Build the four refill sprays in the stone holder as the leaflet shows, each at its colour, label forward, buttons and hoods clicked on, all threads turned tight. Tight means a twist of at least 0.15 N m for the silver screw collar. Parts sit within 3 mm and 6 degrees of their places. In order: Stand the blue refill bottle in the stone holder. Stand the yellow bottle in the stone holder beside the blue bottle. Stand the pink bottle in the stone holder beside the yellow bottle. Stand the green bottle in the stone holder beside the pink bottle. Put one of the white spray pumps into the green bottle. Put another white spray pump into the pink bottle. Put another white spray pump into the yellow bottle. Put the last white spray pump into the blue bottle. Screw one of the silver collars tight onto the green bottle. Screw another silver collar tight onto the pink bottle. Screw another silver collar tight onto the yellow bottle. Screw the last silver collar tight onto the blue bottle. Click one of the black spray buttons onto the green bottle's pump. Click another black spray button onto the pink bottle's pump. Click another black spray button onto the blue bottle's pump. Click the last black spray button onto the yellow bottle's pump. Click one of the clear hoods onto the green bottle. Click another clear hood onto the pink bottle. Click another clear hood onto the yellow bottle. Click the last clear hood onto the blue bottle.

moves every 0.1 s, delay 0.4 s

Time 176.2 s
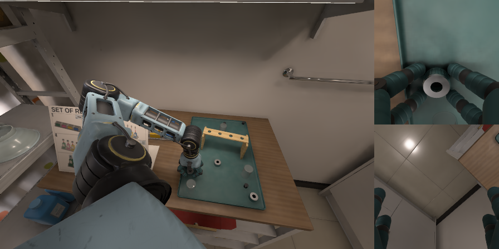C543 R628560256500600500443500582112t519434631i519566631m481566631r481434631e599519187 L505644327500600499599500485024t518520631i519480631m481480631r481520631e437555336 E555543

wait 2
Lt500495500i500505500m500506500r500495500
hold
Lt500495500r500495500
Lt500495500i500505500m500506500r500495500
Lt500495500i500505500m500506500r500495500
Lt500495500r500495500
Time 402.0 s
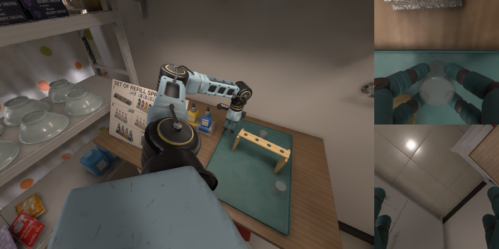C544 R630559206500600500479500598112t519434631i519566631m481566631r481434631e576518152 L559632377500600500549500587015t519516630i519485630m481483630r481517630e489554353 E577545

L467473551
L458478546
L450479539
L443478530
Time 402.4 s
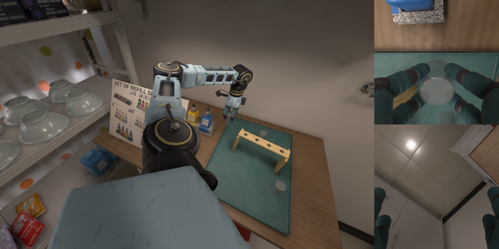C544 R630559206500600500479500598112t519434631i519566631m481566631r481434631e577518152 L555616385501600500549499587015t519516630i519485630m481483630r481517630e486552353 E577545

Re501501502 L438477523e472499494
L436477517
L435479512
L435480509
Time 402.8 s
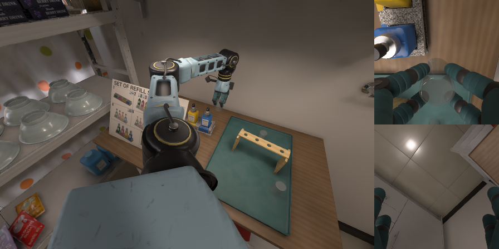C544 R630559206500600500479500598112t519434631i519566631m481566631r481434631e576518152 L542608402501600500549500587015t519516630i519485630m481483630r481517630e483551352 E577545

L435479508
L434479507
L434479506e477500489
L434482506
